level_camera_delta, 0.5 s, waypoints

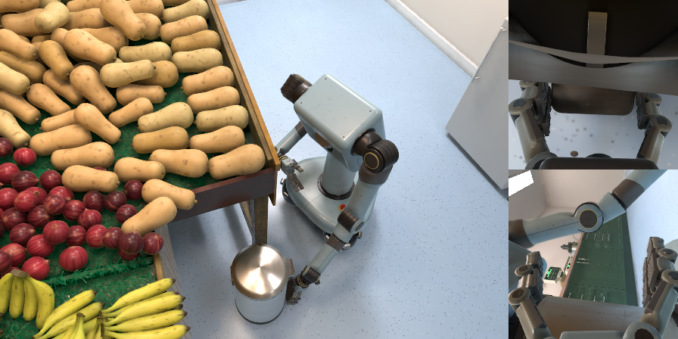R 207 1432 1056, 47 -13 -87, 2 99 -14, 104. L 147 1827 659, -41 91 -5, -15 -1 99, 90. Camera 1864, -1 79 62, 100 1 0

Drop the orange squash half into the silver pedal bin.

R500500500500500500499 L475500487499500500488
